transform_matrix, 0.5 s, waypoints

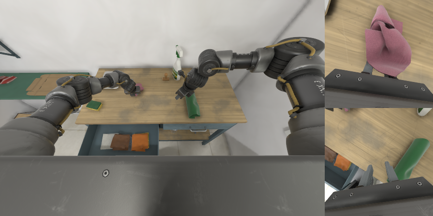R 534 -107 1032, 24 24 -94, 71 -70 0, 35. L 685 224 866, 41 4 -91, 10 -100 0, 25. Base. Head 0 59. Camera 118 0 1573, 52 0 -86, 0 -100 0
right matrix: 0.660 0.712 0.241 0.534 0.670 -0.702 0.241 -0.107 0.341 0.002 -0.940 1.032; gripper: 0.035
left matrix: 0.908 0.099 0.406 0.685 0.091 -0.995 0.040 0.224 0.408 0.001 -0.913 0.866; gripper: 0.025
base: 0.000 0.000 0.000
head: -0.001 1.028

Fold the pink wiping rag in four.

right matrix: 0.659 0.713 0.240 0.534 0.671 -0.702 0.239 -0.107 0.338 0.003 -0.941 1.031
left matrix: 0.911 0.096 0.401 0.685 0.087 -0.995 0.040 0.224 0.403 -0.002 -0.915 0.863; gripper: 0.017
head: 0.001 1.024
